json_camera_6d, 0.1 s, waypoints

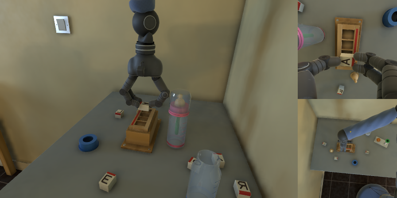R -15 23 594, -2 91 41, -98 -11 18, 27, tips 0 -26 158, 15 23 159, -15 23 159. Base. Camera 365, 3 -91 -41
{"arm": {"position": [-0.015, 0.023, 0.594], "rotation": [-0.209, 0.394, -0.895, -0.978, -0.107, 0.181], "gripper": 0.027, "thumb": [0.000, -0.026, 0.158], "index": [0.015, 0.023, 0.159], "middle": [-0.015, 0.023, 0.159]}, "base": [0.000, 0.000, 0.000]}

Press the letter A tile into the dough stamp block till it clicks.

{"arm": {"position": [-0.016, 0.024, 0.594], "rotation": [-0.212, 0.390, -0.896, -0.977, -0.115, 0.181], "gripper": 0.013, "thumb": [0.000, -0.006, 0.147], "index": [0.015, 0.006, 0.152], "middle": [-0.015, 0.007, 0.152]}, "base": [0.000, 0.000, -0.001]}
